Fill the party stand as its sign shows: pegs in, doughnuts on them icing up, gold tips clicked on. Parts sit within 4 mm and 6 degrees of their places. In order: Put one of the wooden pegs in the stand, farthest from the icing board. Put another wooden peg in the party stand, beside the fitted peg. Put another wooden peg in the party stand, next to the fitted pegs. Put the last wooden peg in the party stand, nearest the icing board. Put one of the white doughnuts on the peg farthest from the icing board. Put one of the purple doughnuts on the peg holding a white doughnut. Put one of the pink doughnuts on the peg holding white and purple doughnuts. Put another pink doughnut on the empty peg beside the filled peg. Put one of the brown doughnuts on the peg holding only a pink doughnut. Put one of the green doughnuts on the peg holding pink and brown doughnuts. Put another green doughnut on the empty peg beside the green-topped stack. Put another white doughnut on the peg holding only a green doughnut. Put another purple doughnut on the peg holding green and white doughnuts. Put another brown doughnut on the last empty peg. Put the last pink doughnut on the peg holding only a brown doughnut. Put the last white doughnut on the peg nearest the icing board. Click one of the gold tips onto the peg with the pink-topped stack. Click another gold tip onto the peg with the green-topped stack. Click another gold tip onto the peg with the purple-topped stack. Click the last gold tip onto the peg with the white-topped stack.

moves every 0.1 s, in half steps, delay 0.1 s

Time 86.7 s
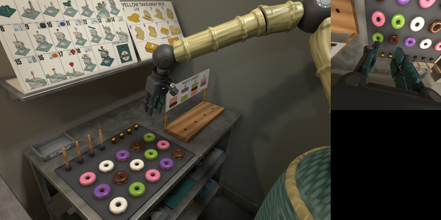C530 R488606443480596519426498433036e612511428

R401542488513488512500e415520488
R399542489513488512500e414524485
R399544489512490511500e413526484
R401542488509490511500
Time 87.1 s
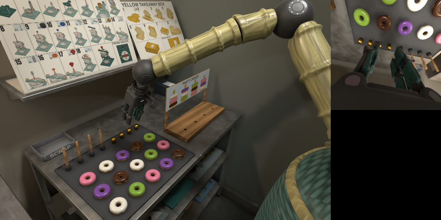C530 R466616440471592526432499426036e593516425

R405540488507492507500
R415536491505494506500
R437526492e447530489
R460516494e466522495
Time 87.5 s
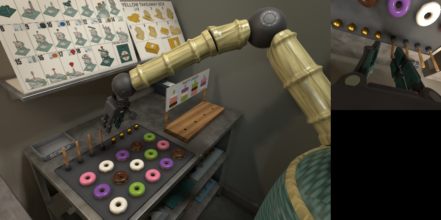C530 R445625438465589529437500422036e575523422

R481504499e482510497
R493500500502500501500e496502499
hold
hold
